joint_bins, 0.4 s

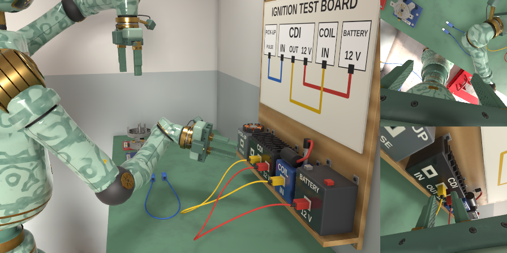R joints 39 10 -40 87 -16 -110 30, 615 -252 956, 67 -72 -18, -1 -25 97, 28. L joints 132 12 -96 92 -92 110 -137, 412 -1 1177, 0 0 -100, 0 -100 0, 110. Torso joints 317. Base. Camera 16 -1015 1291, 49 83 -26, 86 -51 -1

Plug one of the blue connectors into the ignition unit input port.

116 155 144 192 182 145 102 65 128 128 128 128 128 128 128 255 128 128 128 128
